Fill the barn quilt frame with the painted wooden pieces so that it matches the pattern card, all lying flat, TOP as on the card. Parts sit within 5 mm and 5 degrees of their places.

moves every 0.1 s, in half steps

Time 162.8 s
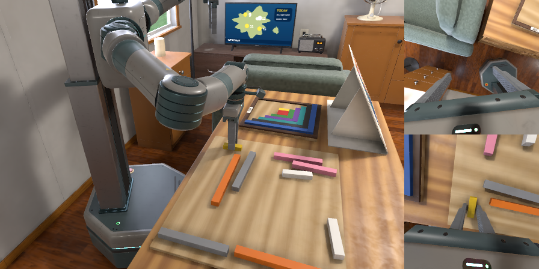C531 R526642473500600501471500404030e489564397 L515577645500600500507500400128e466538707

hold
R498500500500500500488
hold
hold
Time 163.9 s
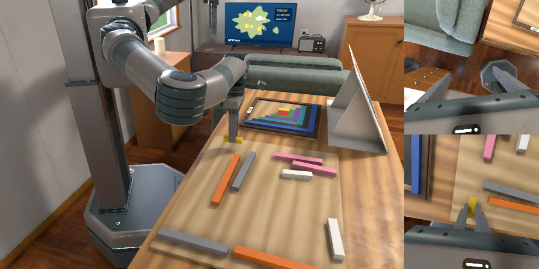C531 R527635473500600501472501404021e490560397 L515577645500600500507500400128e466537707

R537424552500460500500
R547444566498454500500
R554466577500454500500
R556478581500452500500
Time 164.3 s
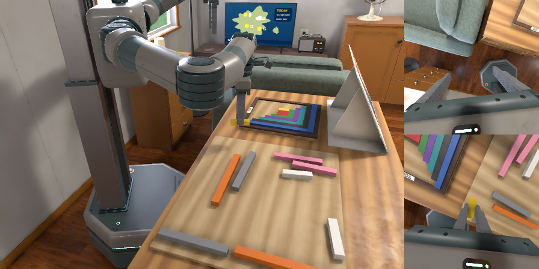C531 R534622484500600500499500400021e502555405 L515577645500600500507500400128e466538707

R560488583500452500500
R560494583500452498500
R560498583500454498500
R558498583500454498500
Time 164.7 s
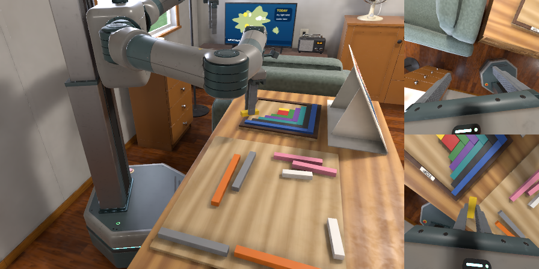C531 R545621498499600500528500404021e516556419 L515577645500600500507500400128e466538707

R558498583500454498500
R560498583502452498500e561498587
R560498585502452498500e554496583
R560500583502454498500e553494589
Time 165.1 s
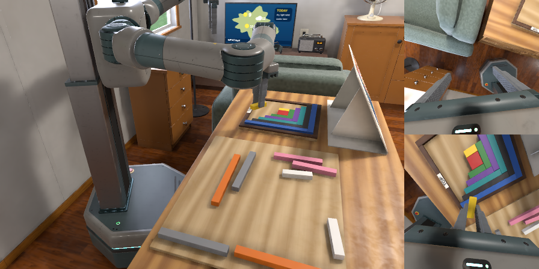C531 R556621513499600500554500416021e527555434 L515577645500600500507500400128e465537708

R558500583500454498500e549502592
R558502581500454498500e545500592
R558502579502452500500e539502588
R556506575502452500500e532502582
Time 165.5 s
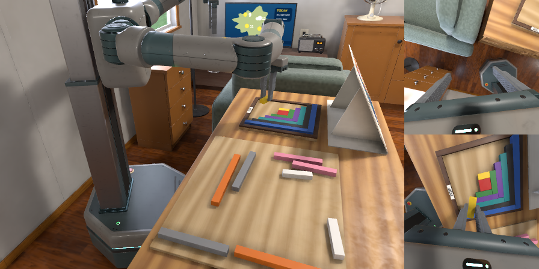C531 R565621526499600499573500431021e535555449 L515577645500600500507500400128e465538707

R549506566502454498500e528504579
R539506556500456498500e522508569
R528504541500464498500e515508551
R519502527502474498500e510508536
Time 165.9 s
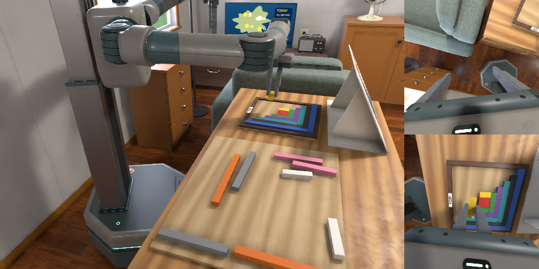C531 R574622539499600499590501456021e539556462 L515577645500600500507500400128e465537708

R511502511502484498500e505504518
hold
hold
hold
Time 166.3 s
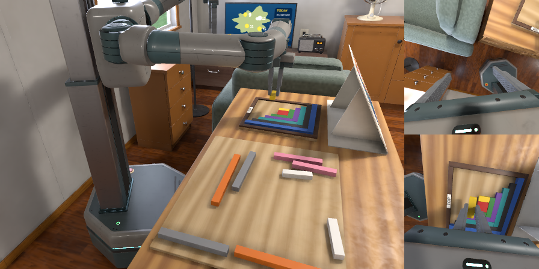C531 R575623541500600500593500463021e539556463 L515577645500600500507500400128e465537708

hold
hold
hold
R496498498
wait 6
R500534496
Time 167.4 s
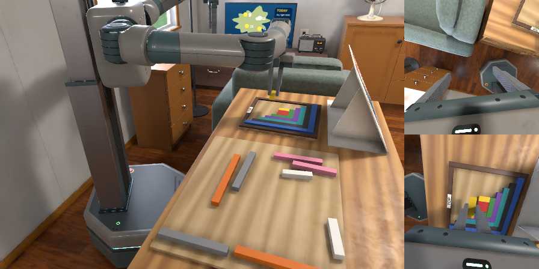C531 R575623541500600500593500463021e539556463 L515577645500600500507500400128e465537708

R500570496
R500592496
R500582496
R498560496
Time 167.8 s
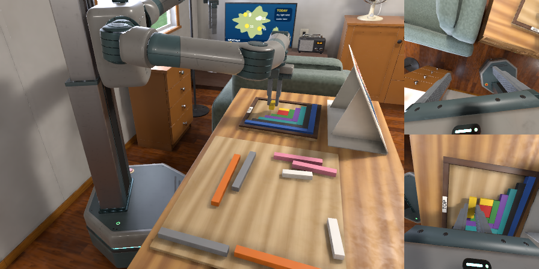C531 R575636540500600500593500463021e539563463 L515577645500600500507500400128e465537708

R496540496
R496520494
R496510492
R498504492
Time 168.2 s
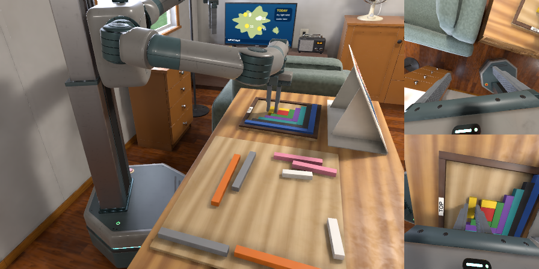C531 R575642540500600500593500463021e538566463 L515577645500600500507500400128e465537708

R498502494
hold
R498500496
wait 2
R498500496500500500505
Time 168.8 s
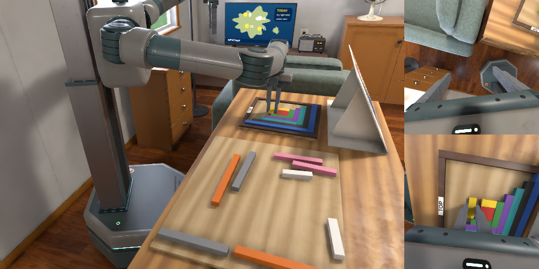C531 R575642539500600500593500463021e538566462 L515577645500600500507500400128e465537708

hold
hold
R498498500
R498494500496500492500
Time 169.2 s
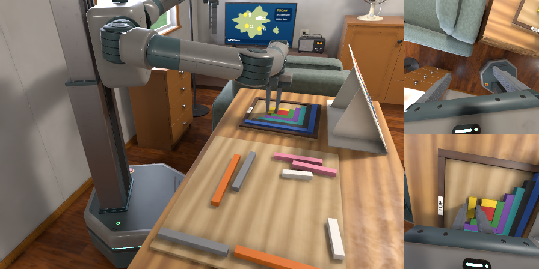C531 R575642539500600500593500463026e538567462 L515577645500600500507500400128e465537708

R496490500491500478500
R496488498486500467500
R498490496484500461500
R506492494486500467500
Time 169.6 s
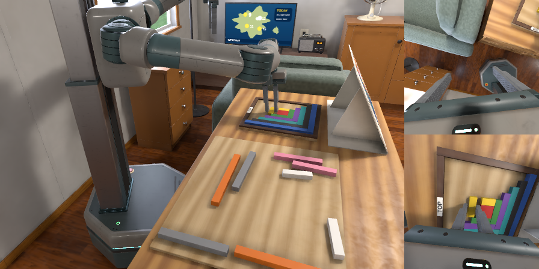C531 R574641539513599494592486463026e538564462 L515577645500600500507500400128e465537708

R516494491
R519498489
R517500489500500498500
R512500491
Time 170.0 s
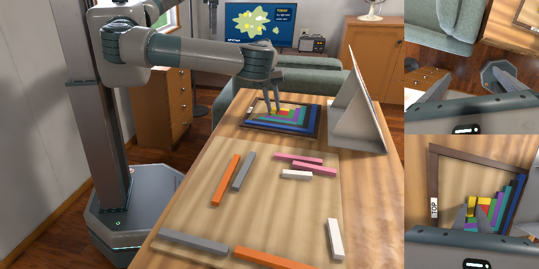C531 R577640538524596490589474464026e539563463 L515577645500600500507500400128e465537708

hold
R500498498
R494498500
R490486503502504502500
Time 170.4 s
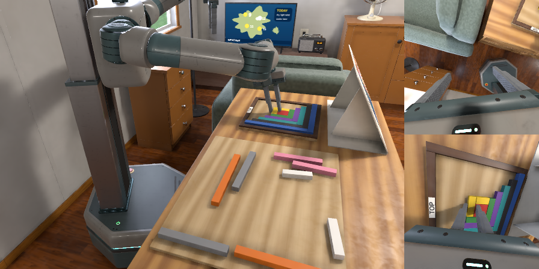C531 R578640537525596490589473464026e539563463 L515577645500600500507500400128e465537708

R492468502504508506500
R493450480509516510500
R493446442511526509500
R489452404513536511504
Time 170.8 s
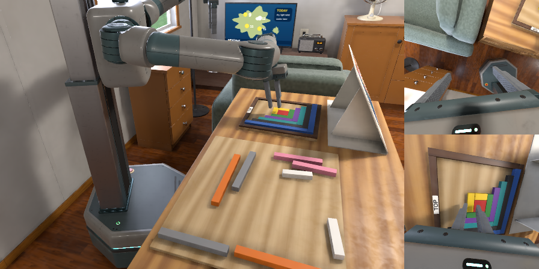C531 R577634534520598492587479456026e538560459 L515577645500600500507500400128e465537708

R488464382513540511500
R488474374513542511500e457488396
R490484374511542511500
R490490374511542511500
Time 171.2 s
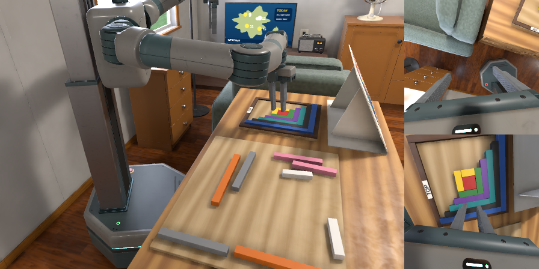C531 R576629514512599495574488434030e530558440 L515577645500600500507500400128e465538708

R489496372509542514500
R489498370507542514500
R489498372507542514500
R489498372505542512500
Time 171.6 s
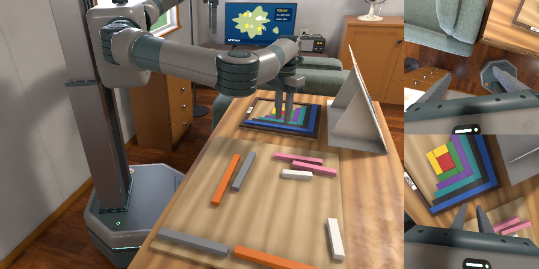C531 R574628492503600499556497417030e521559425 L515577645500600500507500400128e465538708

R489498372502544506500
R491498372500542502500
R493498372500542500500e441490439
R493500370500542500500
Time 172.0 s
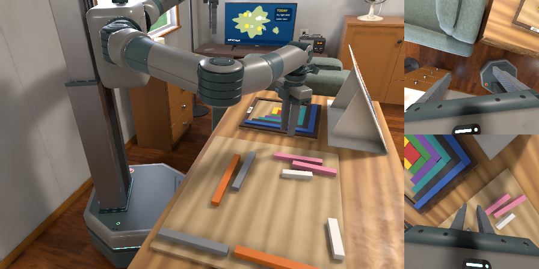C531 R573628469500600500533500406030e510559412 L515577645500600500507500400128e465538707

R493500370500542500500
R492502374500542500500
R494504378498542500500
R494506390498542500500
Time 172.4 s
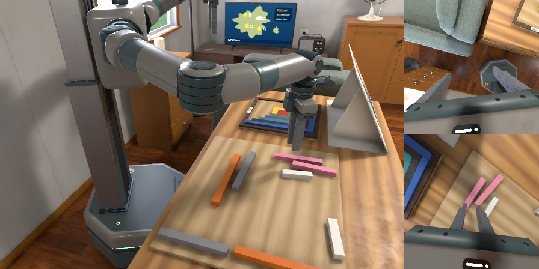C531 R572629447500600501508501400030e499558403 L515577645500600500507500400128e466538707

R495506404498542500500
R494504424500538500500
R495504446500530500500
R496502468498518500500
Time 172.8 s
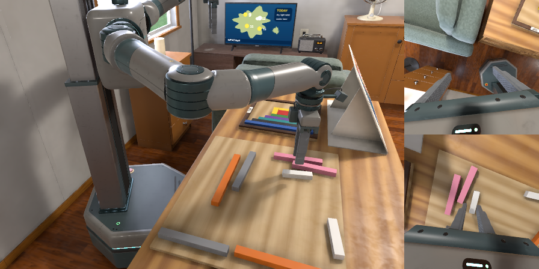C531 R572630434499600501487501401030e494558399 L515577645500600500507500400128e466538707

hold
R498498494
hold
hold
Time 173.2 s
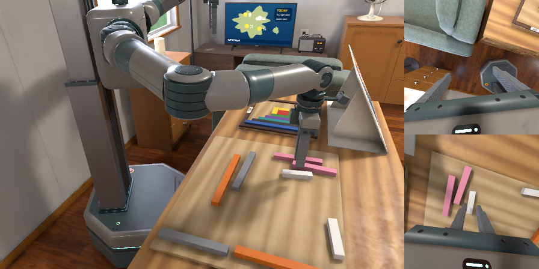C531 R572631431499600500481500402030e493559399 L515577645500600500507500400128e466538707

R500524498500504498500
R502548496500508498500
R502558496
R502548498
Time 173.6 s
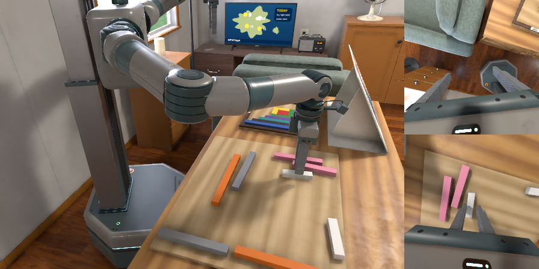C531 R572637430500600500478500402030e493561399 L515577645500600500507500400128e466538707

R498534500
R498524500
R498514500
R498512498500500500488
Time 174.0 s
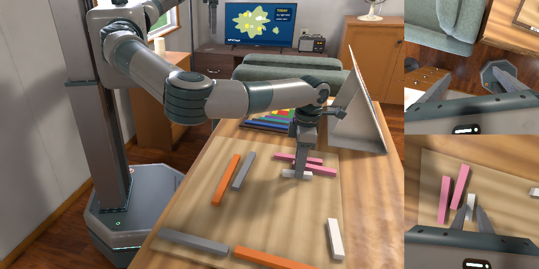C531 R573641431501600500478500402030e493562399 L515577645500600500507500400128e466538707

hold
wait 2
R496512494
hold
hold
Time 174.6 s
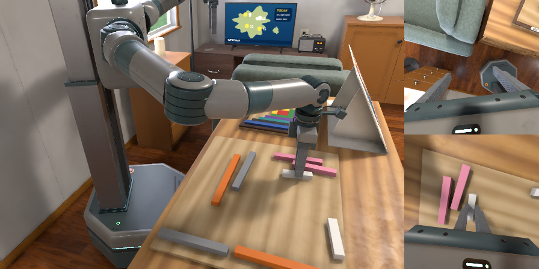C531 R573641431501600501478501402019e493563399 L515577645500600500507500400128e466538707

R496512494498500500511
hold
hold
hold
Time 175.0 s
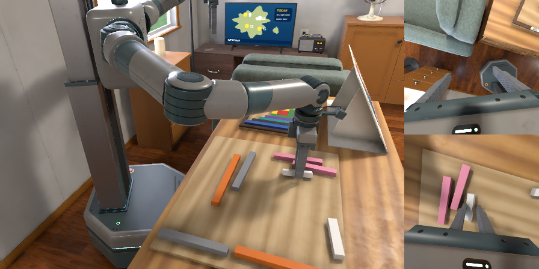C531 R573641431501600501478501402031e493563399 L515577645500600500507500400128e466538707

R496502494
R496486494496500504500
R496470494
R496452500
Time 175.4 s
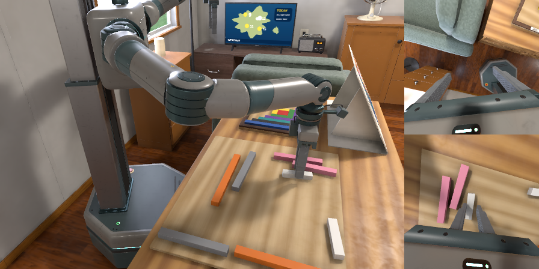C531 R573639430499600500478500402030e494562399 L515577645500600500507500400128e466538707

R496450502
R498460502
R498476500
R500488500
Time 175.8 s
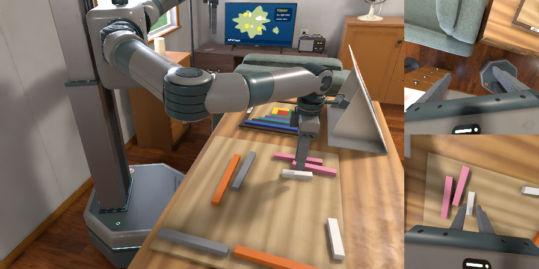C531 R572632430499600500478499402030e493560399 L515577645500600500507500400128e466538707

hold
hold
hold
hold
hold
hold
R498498502
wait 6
R498496502
R498492502
